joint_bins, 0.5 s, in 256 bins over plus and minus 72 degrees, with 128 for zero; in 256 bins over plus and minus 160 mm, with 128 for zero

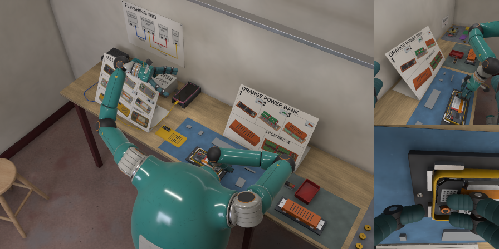R joints 80 28 -83 118 48 -93 20, 375 4 26, 40 -1 -92, 5 100 1, 23, tips 0 -21 129, 12 18 129, -12 20 131. L joints 44 64 19 91 -54 92 -130, 439 308 421, 24 -93 -30, -97 -24 -4, 126, tips 0 75 145, 12 -74 147, -12 -74 147. Torso joints 478. Base. Camera -651 -401 1609, 57 33 -75, 47 -88 -3

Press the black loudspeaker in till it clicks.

128 151 133 147 122 135 125 60 128 128 128 128 127 127 128 128 128 122 135 119 130 127 128 150 221 128 114 132 128 139 131 128 139 131 128 128 128 128
